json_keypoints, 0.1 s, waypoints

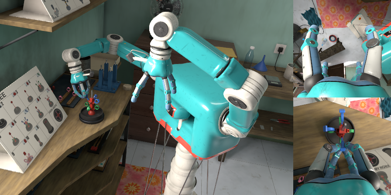R 421 -391 937, -17 37 -92, 97 -10 -22, 2, tips 0 -8 123, 8 0 123, 0 8 124, -7 0 123. L 413 204 1260, 0 0 -100, 0 -100 0, 126, tips 0 73 123, 73 0 123, 0 -73 123, -73 0 123. Base. Camera 864 817 1679, -49 -72 -49, -85 51 10
{"right": {"points": [441.6, -435.1, 1046.6, 410.4, -390.1, 939.2, 431.9, -392.4, 934.3], "thumb": [0.0, -8.0, 123.1], "index": [8.2, 0.0, 123.0], "middle": [0.0, 7.6, 123.8], "ring": [-7.4, 0.0, 123.1]}, "left": {"points": [413.2, 204.2, 1380.2, 412.7, 130.8, 1260.4, 412.9, 276.9, 1260.0], "thumb": [0.0, 72.7, 123.1], "index": [72.8, 0.0, 123.1], "middle": [0.0, -72.8, 123.1], "ring": [-72.8, 0.0, 123.1]}, "base": [0.0, 0.0, 0.000]}

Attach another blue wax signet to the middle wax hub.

{"right": {"points": [438.2, -430.6, 1042.4, 408.4, -386.2, 934.5, 427.8, -388.3, 930.1], "thumb": [0.0, -3.0, 120.2], "index": [0.3, 0.0, 119.2], "middle": [0.0, -3.3, 117.9], "ring": [-0.3, -1.0, 119.1]}, "left": {"points": [413.6, 204.8, 1380.3, 412.5, 130.7, 1260.9, 412.5, 276.8, 1259.7]}, "base": [0.0, -0.1, 0.001]}
